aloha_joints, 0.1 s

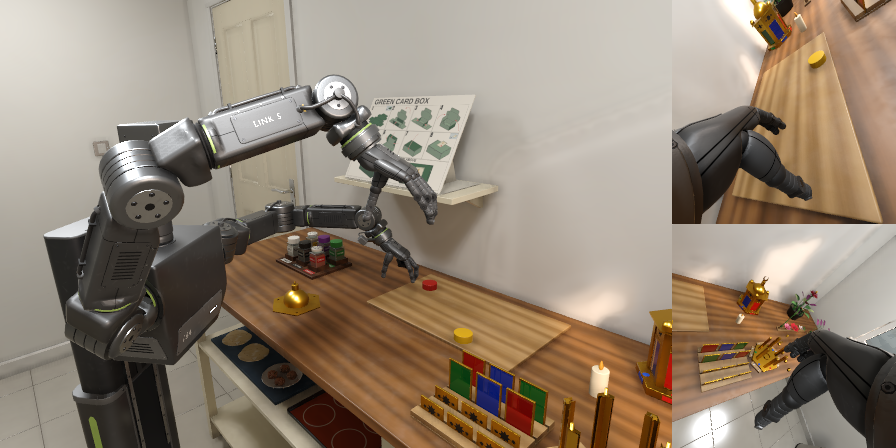R joints 151 15 -130 66 126 -73 36, 568 -108 1299, 0 0 -100, 100 0 0, 81, tips 13 -10 103, 18 89 104, 3 90 105, -11 90 102, -24 88 86. L joints 72 81 -70 94 86 -56 1, 525 448 948, -1 1 -100, -98 19 2, 80, tips 13 7 104, 20 -85 105, 5 -86 105, -8 -34 55, -18 -33 50. Torso joints 671. Base. Camera 619 -786 1491, -21 93 -29, 98 20 -5
[1.249, 1.422, -1.214, 1.646, 1.506, -0.980, 0.025, 0.99, 0.013, 0.007, 0.104, 0.020, -0.085, 0.105, 0.005, -0.086, 0.105, -0.008, -0.034, 0.055, -0.018, -0.033, 0.050, 2.635, 0.269, -2.265, 1.144, 2.200, -1.272, 0.633, 1.00, 0.013, -0.010, 0.103, 0.018, 0.089, 0.104, 0.003, 0.090, 0.105, -0.011, 0.090, 0.102, -0.024, 0.088, 0.086, 0.671, 0.000, 0.000, 0.000]

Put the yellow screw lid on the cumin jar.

[1.284, 1.243, -1.244, 1.579, 1.412, -0.985, 0.098, 0.99, 0.013, 0.007, 0.104, 0.020, -0.085, 0.105, 0.005, -0.086, 0.105, -0.008, -0.034, 0.055, -0.018, -0.033, 0.050, 2.636, 0.270, -2.265, 1.146, 2.201, -1.272, 0.634, 1.00, 0.013, -0.010, 0.103, 0.018, 0.089, 0.104, 0.003, 0.090, 0.105, -0.011, 0.090, 0.102, -0.024, 0.088, 0.086, 0.671, 0.000, 0.000, 0.000]
